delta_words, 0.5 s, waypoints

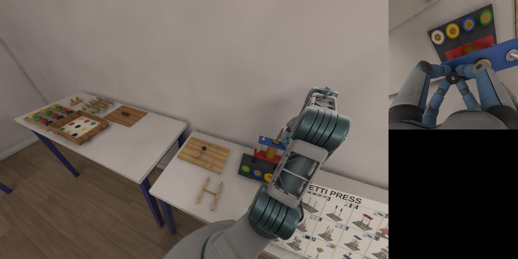R 484 533 519, 0 100 0, 1 0 100, 20, tips 0 -19 157, 20 0 157, 0 20 157, -20 0 157. Base. Camera 760, 0 64 77, 100 0 0

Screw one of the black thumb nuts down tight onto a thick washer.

R right 0 ccw 1 open 6t500496500i504500500m500504500r496500500
